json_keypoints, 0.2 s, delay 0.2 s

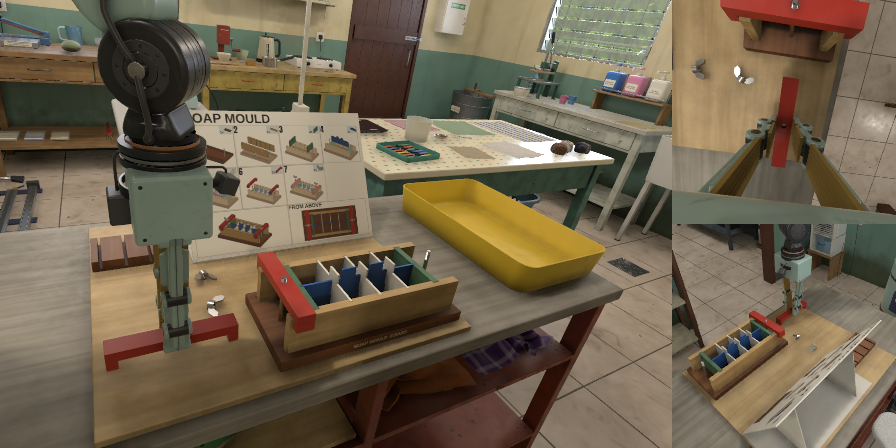R 617 -310 78, 0 0 -100, 1 -100 0, 27. Camera 562 -785 484, 46 77 -45, 88 -46 13
{"arm": {"points": [617.1, -310.1, 197.5, 616.9, -286.7, 77.5, 617.4, -333.9, 77.5]}}

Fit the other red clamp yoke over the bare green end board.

{"arm": {"points": [635.6, -310.1, 294.4, 635.6, -290.4, 174.4, 635.6, -329.8, 174.4]}}
